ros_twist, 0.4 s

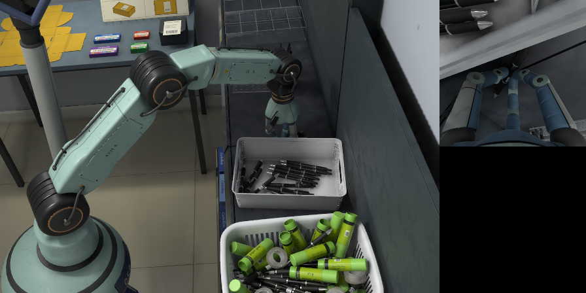R 529 304 15, 0 0 -100, -56 83 -1, 5, tips 0 -17 147, 6 4 146, -6 4 146. Base. Camera 436 -743 1012, -6 72 -69, 100 1 -8

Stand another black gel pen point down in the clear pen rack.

twist: {linear: {x: 0.003, y: -0.001, z: 0.116}, angular: {x: 0.00, y: 0.00, z: 0.00}}
gripper: {position: 0.000}
thumb: {thumb_x: 0.000, thumb_y: 0.003, thumb_z: 0.000}
index: {index_x: 0.000, index_y: 0.000, index_z: 0.000}
middle: {middle_x: 0.000, middle_y: 0.000, middle_z: 0.000}
cmd_vel: {linear: {x: 0.000, y: 0.000}, angular: {z: 0.000}}
